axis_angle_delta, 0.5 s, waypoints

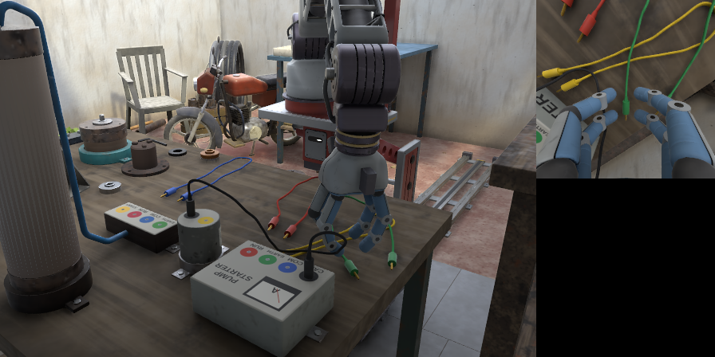R 848 423 47, -5 -7 -100, -79 62 0, 24, tips 18 -20 146, 18 20 146, -18 20 146, -18 -20 147. Camera 1405 703 395, -73 -57 -38, -61 80 -1

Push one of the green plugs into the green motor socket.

position: -0.1 -0.1 -1.8; rotation: 0.57 -0.50 -0.65 2.4; gripper: 2.3; thumb: 0.0 0.1 0.0; index: 0.0 -0.1 0.0; middle: 0.0 -0.1 0.0; ring: 0.0 0.2 0.0
